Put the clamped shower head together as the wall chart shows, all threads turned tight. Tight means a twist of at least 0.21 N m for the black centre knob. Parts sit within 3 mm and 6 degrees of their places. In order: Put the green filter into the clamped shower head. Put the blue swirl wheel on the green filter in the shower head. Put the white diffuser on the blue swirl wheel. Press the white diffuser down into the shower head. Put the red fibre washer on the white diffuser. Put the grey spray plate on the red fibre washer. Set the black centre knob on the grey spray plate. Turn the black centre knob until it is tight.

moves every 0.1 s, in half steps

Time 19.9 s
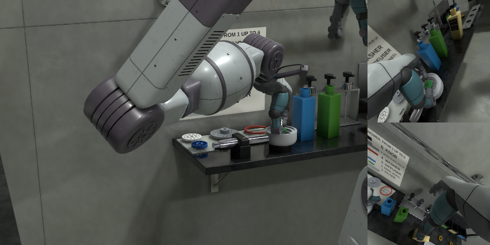C517 R612563658500600500462500592119t521486652i530630654m506630655e724546597 L560619628503600500469501405019t524470633i525416635m509445584e472574518

Lt500499500m500500508
Lt500499500m500500507
hold
Lm500500503
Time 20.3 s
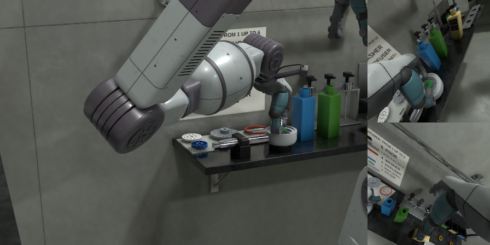C517 R612563658500600500462500592119t521486652i530630654m506630655e724546597 L560619628503600500469501405018t524469633i525415635m509445592e472574518

hold
hold
L498490501
L493480499t500501500i500498500
L473476501t500505500i499495500
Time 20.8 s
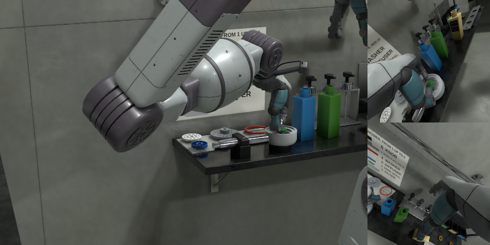C517 R612563658500600500462500592119t521486652i530630654m506630655e724546597 L559617628503600500469501405019t524469633i525414635m509446593e472573518

L449480499500498500500t500508501i499493500
L422486500500496500500t500506500
L406490500500494500500
L397494500499494503500
